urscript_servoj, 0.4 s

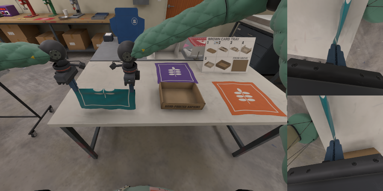R joints 116 20 -115 119 -75 65 1, 590 67 180, 0 0 -100, 100 -2 0, 2. L joints 118 71 -120 127 -85 82 -39, 597 376 180, 0 0 -100, -100 2 0, 2. Torso joints 647. Base. Head 0 45. Camera 142 4 588, 70 0 -71, 0 -100 0
servoj([2.0282, 0.3483, -2.0121, 2.0729, -1.3084, 1.1376, 0.0252]) # right
rq_move(250) # right
servoj([2.0611, 1.2446, -2.0917, 2.2099, -1.4836, 1.4336, -0.6732]) # left
rq_move(250) # left
set_torso([0.647])
set_base([0.000, 0.000, 0.0000])
set_head([-0.0011, 0.7838])

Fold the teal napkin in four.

servoj([2.0287, 0.3479, -2.0123, 2.0738, -1.3088, 1.1375, 0.0265]) # right
rq_move(249) # right
servoj([2.0619, 1.2462, -2.0914, 2.2124, -1.4846, 1.4347, -0.6722]) # left
rq_move(249) # left
set_base([0.000, 0.000, 0.0004])
set_head([-0.0016, 0.7818])
